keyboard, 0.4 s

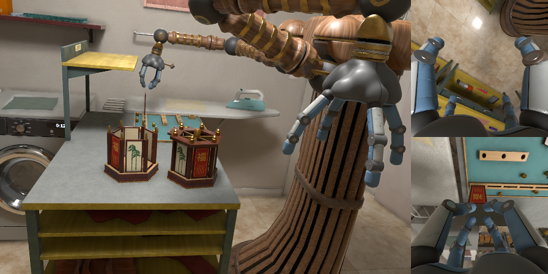R -301 343 1793, -21 98 -5, -51 -15 -84, 31, tips 0 -25 179, 26 0 179, 0 26 179, -26 0 178. L 296 203 572, 0 100 0, -2 0 100, 195, tips 0 110 179, 110 0 179, 0 -110 179, -110 0 179. Base. Camera 544, 3 33 94, 99 -10 0

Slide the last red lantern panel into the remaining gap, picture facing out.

R> a7 f17 w6 e2
